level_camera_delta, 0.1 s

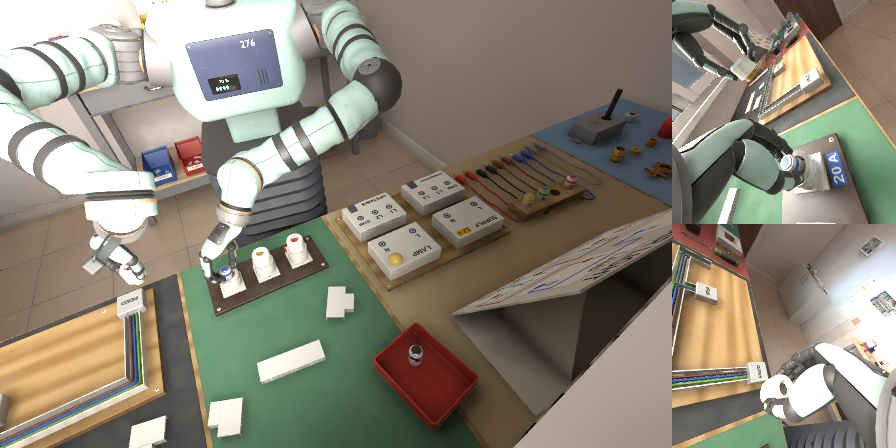R -385 422 365, 0 100 0, -92 0 40, 28, tips 13 19 104, 18 58 105, 3 60 105. L -272 526 440, -2 100 -1, 60 3 80, 22, tips 14 -22 105, 18 -57 105, 3 -56 106. Base. Camera 584, -6 69 72, 100 9 0

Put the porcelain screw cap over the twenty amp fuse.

R506500504500500500485t501520494i499488497m500492498 L501490500500500500526t499515500i500485500m500485500 B500500500
